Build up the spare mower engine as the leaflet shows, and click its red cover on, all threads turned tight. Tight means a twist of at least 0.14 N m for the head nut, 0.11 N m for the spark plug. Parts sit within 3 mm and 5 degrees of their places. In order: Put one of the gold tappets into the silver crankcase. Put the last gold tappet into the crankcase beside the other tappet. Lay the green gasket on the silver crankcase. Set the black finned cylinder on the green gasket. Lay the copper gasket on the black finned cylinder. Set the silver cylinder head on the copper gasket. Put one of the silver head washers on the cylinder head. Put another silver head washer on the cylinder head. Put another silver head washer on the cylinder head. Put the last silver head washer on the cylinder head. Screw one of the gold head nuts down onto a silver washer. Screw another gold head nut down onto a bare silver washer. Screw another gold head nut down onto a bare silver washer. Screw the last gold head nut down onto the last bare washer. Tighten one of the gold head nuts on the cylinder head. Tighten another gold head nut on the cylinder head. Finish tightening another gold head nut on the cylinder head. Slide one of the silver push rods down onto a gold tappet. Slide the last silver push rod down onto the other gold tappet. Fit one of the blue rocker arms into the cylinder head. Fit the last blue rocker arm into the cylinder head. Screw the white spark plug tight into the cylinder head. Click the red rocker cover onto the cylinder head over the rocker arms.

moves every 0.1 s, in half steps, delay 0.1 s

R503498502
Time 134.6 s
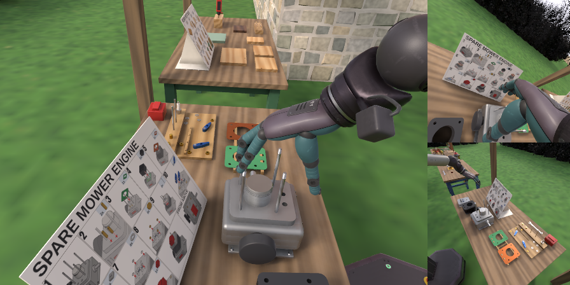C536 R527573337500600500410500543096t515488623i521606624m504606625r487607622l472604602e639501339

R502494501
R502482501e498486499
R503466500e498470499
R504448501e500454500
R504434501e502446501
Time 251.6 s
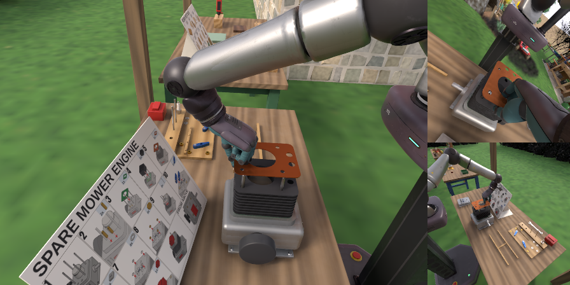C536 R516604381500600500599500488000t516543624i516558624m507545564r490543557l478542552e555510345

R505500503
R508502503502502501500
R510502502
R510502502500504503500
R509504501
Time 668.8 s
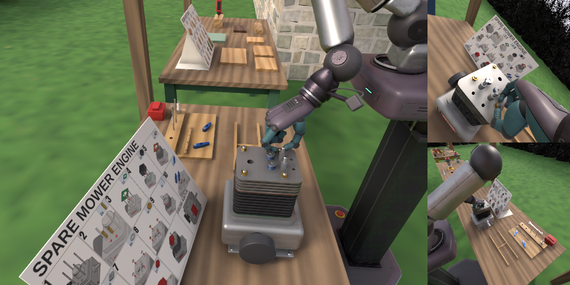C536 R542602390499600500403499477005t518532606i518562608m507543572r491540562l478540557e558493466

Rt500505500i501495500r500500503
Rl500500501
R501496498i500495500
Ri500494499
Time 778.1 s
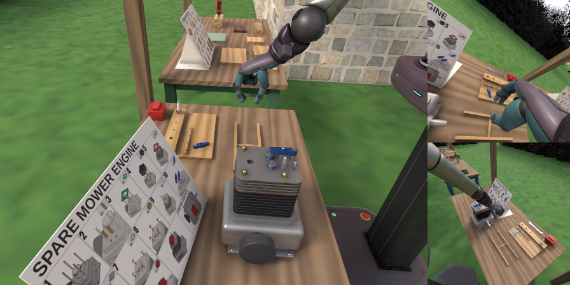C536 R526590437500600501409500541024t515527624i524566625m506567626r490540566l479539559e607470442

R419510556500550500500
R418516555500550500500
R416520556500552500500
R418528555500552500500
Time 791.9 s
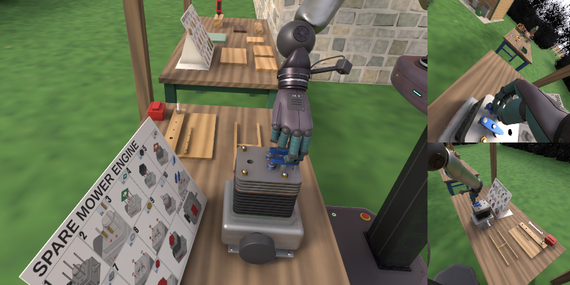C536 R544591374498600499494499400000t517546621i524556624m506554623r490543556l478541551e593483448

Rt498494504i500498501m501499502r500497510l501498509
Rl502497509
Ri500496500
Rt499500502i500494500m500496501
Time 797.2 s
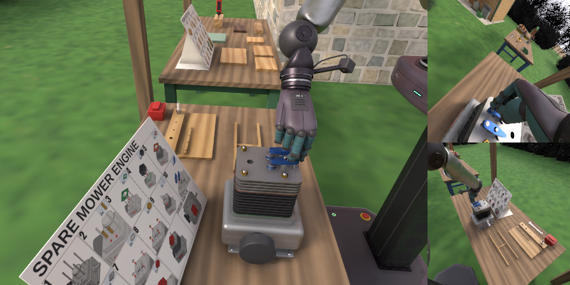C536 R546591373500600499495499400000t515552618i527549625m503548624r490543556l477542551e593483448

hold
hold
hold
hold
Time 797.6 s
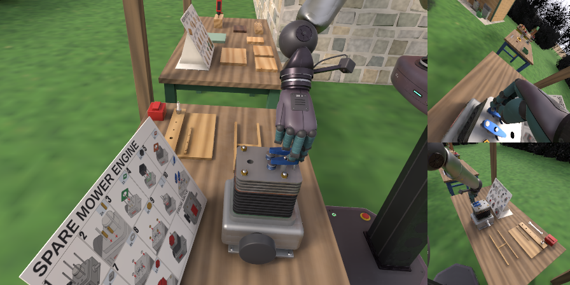C536 R546591373500600499495499400000t515552618i527549625m503548624r490543556l477542551e593483448

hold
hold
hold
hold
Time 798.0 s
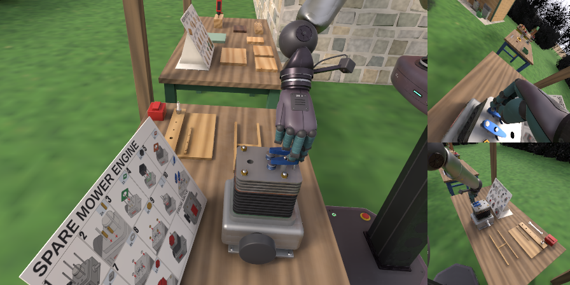C536 R546591373500600499495499400000t515552618i527549625m503548624r490543556l477542551e593483448

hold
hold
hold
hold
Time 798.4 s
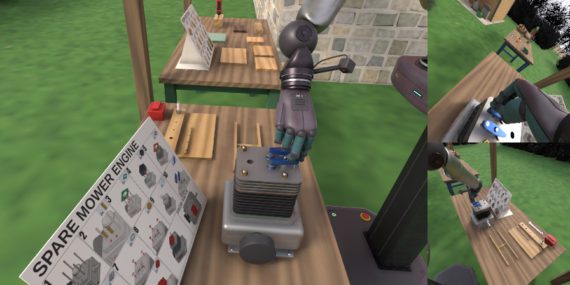C536 R546591373500600499495499400000t515552618i527549625m503548624r490543556l477542551e593483448

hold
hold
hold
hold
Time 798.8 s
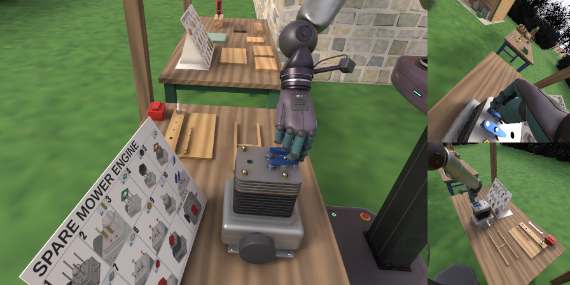C536 R546591373500600499495499400000t515552618i527549625m503548624r490543556l477542551e593483448

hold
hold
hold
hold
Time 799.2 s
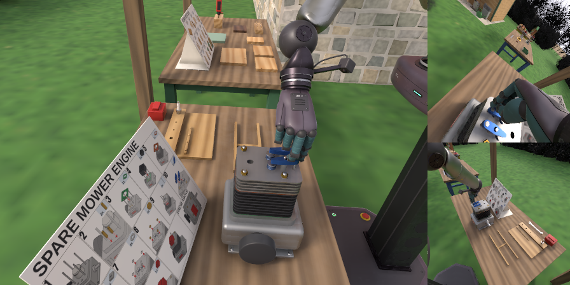C536 R546591373500600499495499400000t515552618i527549625m503548624r490543556l477542551e593483448

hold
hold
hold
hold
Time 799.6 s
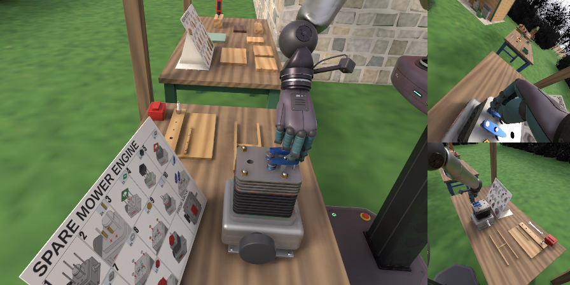C536 R546591373500600499495499400000t515552618i527549625m503548624r490543556l477542551e593483448

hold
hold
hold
Ri499499499
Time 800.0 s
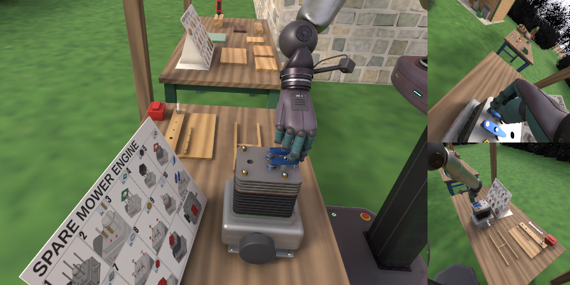C536 R546591373500600499495499400000t515552618i527549625m503548624r490543556l477542551e593483448

hold
hold
hold
Rm500500501
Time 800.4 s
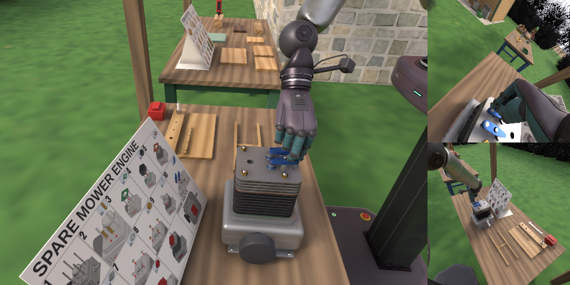C536 R546591373500600499495499400000t514552618i526546624m503548624r490543556l477542551e593483447

hold
R494492505t500498500
R494482505
R494464505m501499499
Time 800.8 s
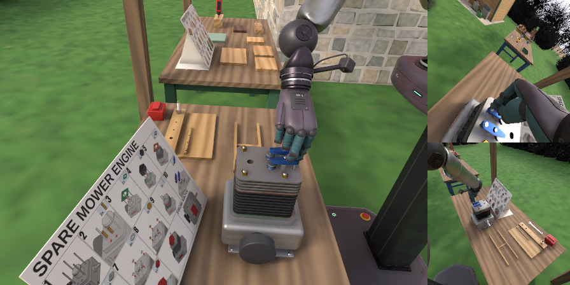C536 R546590373500600499495499400000t513552618i525546624m502549626r490543556l477542551e593483447

R495446507i501503501
R502440504i502504501
R504444501t498492503i503507502m500503501l500500499
R503458502t497492503i503506502m500502501r500499501l501499501
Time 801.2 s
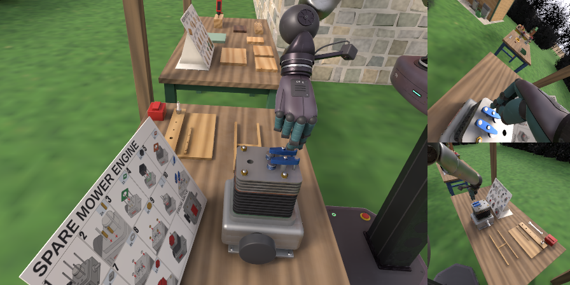C536 R544583374499600499494499400000t514551618i525546624m503549625r489543556l478542551e597479448

R502474501i503506502r500498503l501499502
Rl501499503
R502494501r500499503
hold
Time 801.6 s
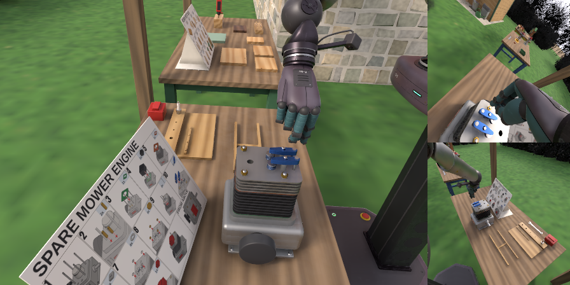C536 R544579374499600499494499400000t514548619i528551626m503549625r490542559l478541553e599476447

Ri499500500m501501500l500499501
Rt497497501i498499500
hold
R502498504i498499499l501500500
hold
Ri499499499
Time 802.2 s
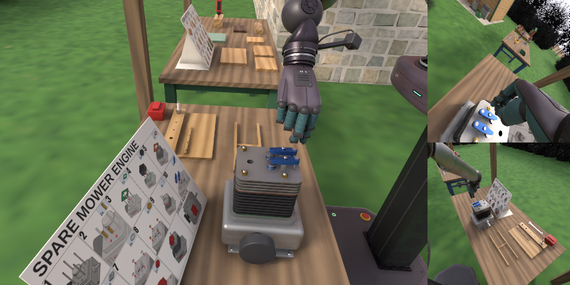C536 R545579374499600499495499400000t514546620i526551626m504551626r490541560l478540555e599476447

hold
hold
R503498502i499499500
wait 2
Rt497497501i500501500m499500500
Rt497485504i501514503m499495494r500500501
Rt495468505i498533503m499488477r500500502l500500501
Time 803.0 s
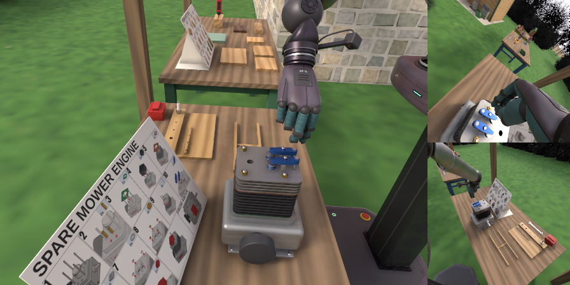C536 R545579374499600499494499400000t514546620i525551626m504551626r490541560l479540555e599476448

Rt495452503i495545500m501491460r500500503l500500502
Rt500453498i493537497m500498461r500501503l500499504
Rt503469496i495524495m500505474r500500502l500499504
Rt504485497i495511496r500500502
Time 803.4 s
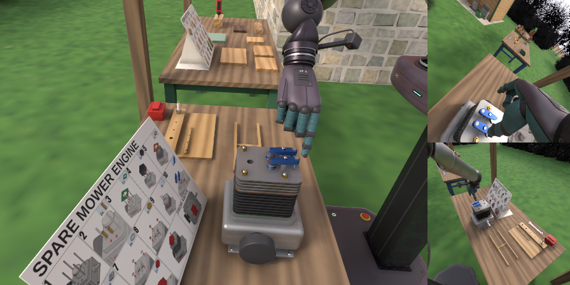C536 R545579374499600499494499400060t510495624i520598626m504541583r490542563l478539558e599476448

Ri496505498m501502495
Rt502499500
Rr500499501l501500500
R498500503t501515502i499490501r500499502
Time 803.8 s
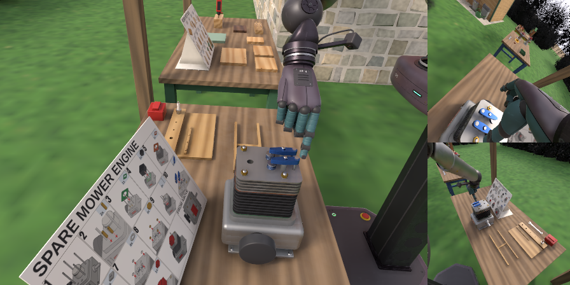C536 R545579374499600499494499400073t513487622i515605624m505544575r490541565l478539559e599476447

R488506504t501518502m501500500
R472518505500502500500t501516501i500487501
R462536505501502498500t501513500i500488500
R461548504t500514500i500488500
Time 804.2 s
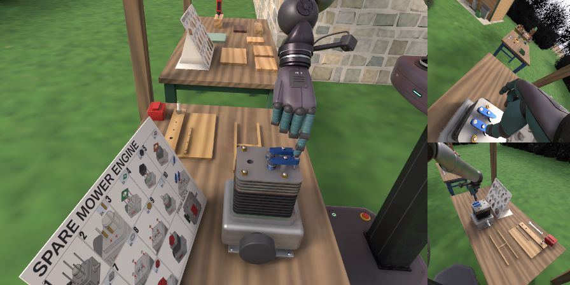C536 R542580374499600499494499400048t515504624i515592625m506544575r490540566l479539560e598477447

R471550504501502498500t500515500i500489500
R480542503t500513500i500488500
Rt500510500i500488500
R498512503t500508500i500488500
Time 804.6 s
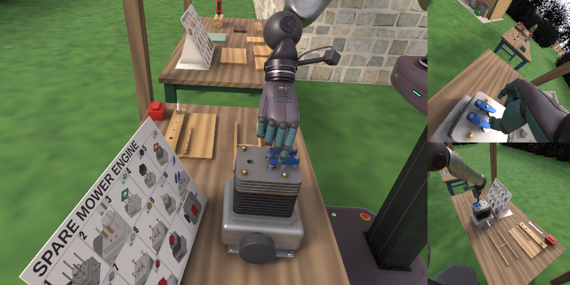C536 R537588374500600500493500400025t515521624i515577626m506544575r490540566l479539560e592484446

Rt500508500i500488500
Rt501500500i500497500m500500499
Rt500499500i500497500
Rt500500499i500497500
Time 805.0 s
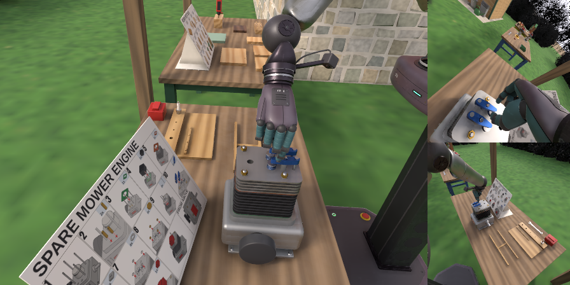C536 R536589375500600500493500400013t515527624i515566626m506544574r490540566l479539560e591485446

Rt500506499i501492498m500499499r500500499l500500499
Rt500504500i500498499m500499500l500500501
Rl500500501
Rt500499500i500500501l500500501
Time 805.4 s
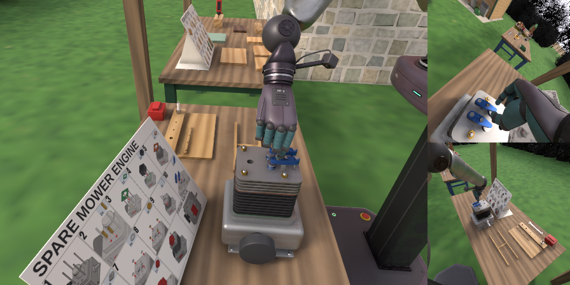C536 R536589375500600500493500400007t515530624i516561624m506543574r490540566l479539560e591485446

Rt500499501i500502501
Rt500502500i500499500l500500499
Rt500502500i500501500
Rr500500501
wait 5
R502506501
R502516501
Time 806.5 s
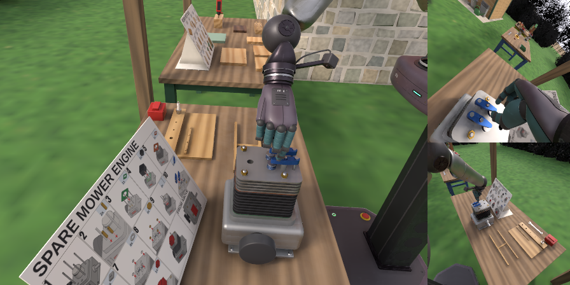C536 R536589375500600500493500400006t515531624i516562625m506543574r490540566l478539559e591485446

R500524500
R502524501
R502518501
hold
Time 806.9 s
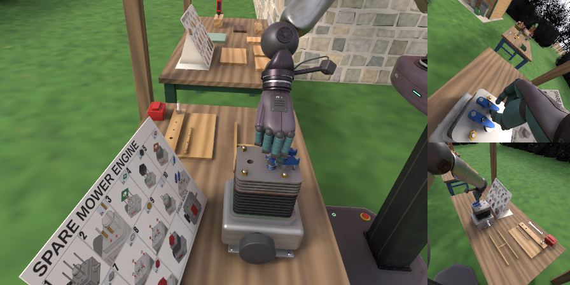C536 R536593374500600500493500400006t515531624i516562625m506543574r490540566l478539559e590487446

hold
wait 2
Rt500504500i500496500
hold
Rt500504500i500495500
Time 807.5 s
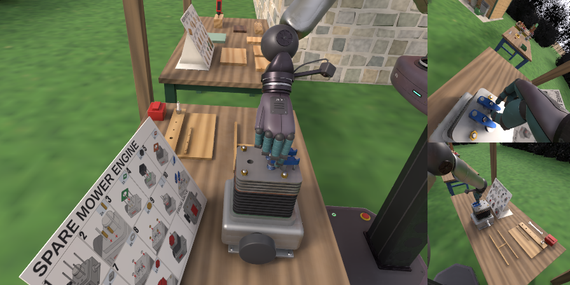C536 R536594374500600500493500400006t515532624i516562625m506543574r490540566l478539559e589488446

Rt500504500i500495500
Ri501495500
Rt500504500i501494500
Rt500505500i501493499
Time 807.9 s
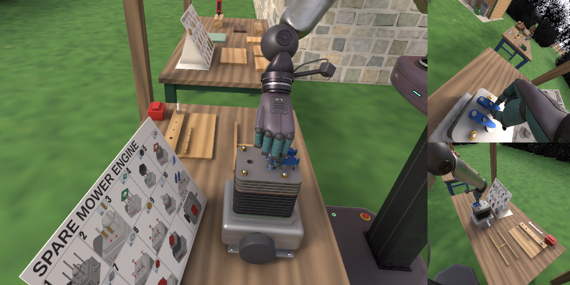C536 R536594374500600500493500400000t515535625i516557626m506543574r490540567l478539559e589488446

Rt500506500
Rt500507500
Rt501506498i501494498r500500499
Rt502510497i502489497m500500497r500500497l501500499
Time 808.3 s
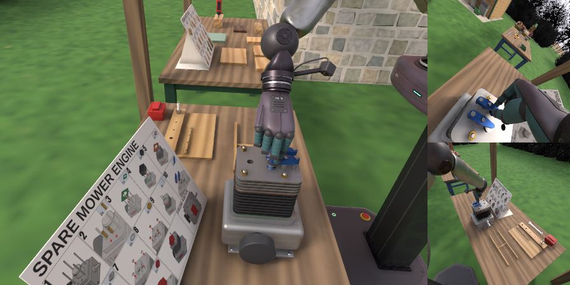C536 R536593374500600500493500400000t514536626i516554626m506544574r490540567l478539559e589487446

Rt502511496l501501497
Rm500500497r500500497
R505510506m500500497r500500497
R501516506t502505499m500500497r500500497l501501498
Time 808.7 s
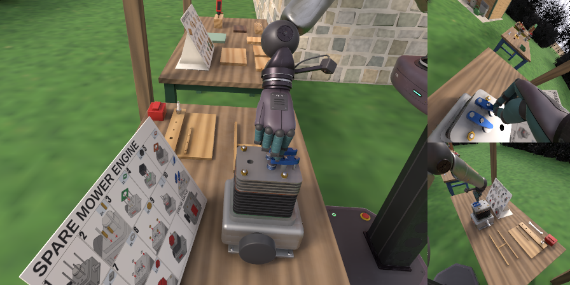C536 R536591374500600500493500400000t513542623i518550625m506544572r490540564l478540557e590487446

Ri500493497m500500497r500500497l501501498
Rm500500497r500500497l500500498
Rm500500497l500500498
Rm500500497r500501498l500500498
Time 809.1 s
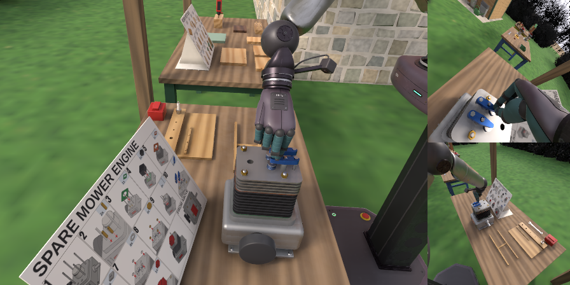C536 R536592374500600500493500400000t510543623i517549625m506544568r490540560l479541555e590487446

Rm500500497
hold
Rr499501499
hold
Rr499501499
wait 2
R502510504
R502506504
R502500501
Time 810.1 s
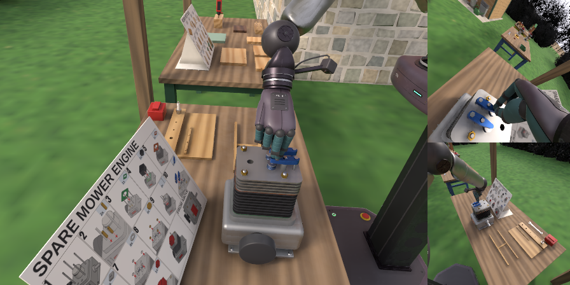C536 R536592374500600500493500400000t510543623i517548624m507545565r490542557l478541553e590487446

R502496501
R502490501
R503480502
R503462502
